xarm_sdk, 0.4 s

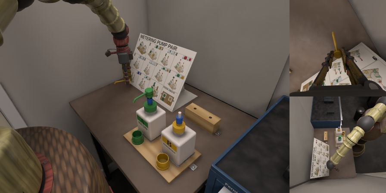R 514 622 72, 0 1 -100, 45 89 1, 28. Base. Camera 193 -232 610, 36 72 -59, 87 -49 -8
arm.set_servo_cartesian([514.1, 622.2, 71.9, 179.5, 0.0, 153.1])
arm.set_gripper_position(179)
base.move(0.0, 0.0, 0.0)

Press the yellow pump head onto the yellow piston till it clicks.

arm.set_servo_cartesian([561.1, 540.7, 119.1, 180.3, -0.2, 157.1])
arm.set_gripper_position(113)
base.move(0.1, 0.0, 0.0)
